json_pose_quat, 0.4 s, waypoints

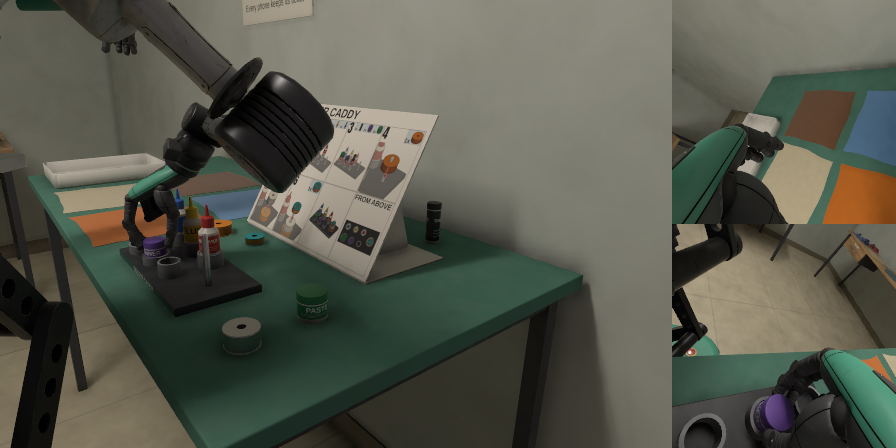R 302 -173 53, -2 -1 -100, 6 100 -1, 30, tips 15 23 124, 24 68 126, 7 67 125, -10 43 56, -22 42 51. L 596 -20 379, 1 0 -100, -100 0 -1, 96, tips 15 12 123, 21 -106 124, 4 -106 125, -13 -107 122, -28 -104 102. Base. Camera -471 -507 334, 95 2 -30, 3 -100 0
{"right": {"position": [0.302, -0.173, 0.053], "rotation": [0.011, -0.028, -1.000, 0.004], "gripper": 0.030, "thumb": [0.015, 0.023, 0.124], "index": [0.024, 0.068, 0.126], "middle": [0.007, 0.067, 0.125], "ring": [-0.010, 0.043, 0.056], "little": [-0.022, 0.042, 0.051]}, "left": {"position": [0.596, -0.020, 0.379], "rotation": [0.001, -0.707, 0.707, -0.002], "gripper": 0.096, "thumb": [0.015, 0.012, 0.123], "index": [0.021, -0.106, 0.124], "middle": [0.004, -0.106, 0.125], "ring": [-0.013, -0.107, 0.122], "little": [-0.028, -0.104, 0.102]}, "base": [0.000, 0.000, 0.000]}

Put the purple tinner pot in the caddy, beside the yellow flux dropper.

{"right": {"position": [0.302, -0.173, 0.051], "rotation": [0.010, -0.028, -1.000, 0.004], "gripper": 0.015, "thumb": [0.018, 0.038, 0.121], "index": [0.022, 0.058, 0.124], "middle": [0.006, 0.063, 0.123]}, "left": {"rotation": [0.002, -0.707, 0.707, -0.002]}}
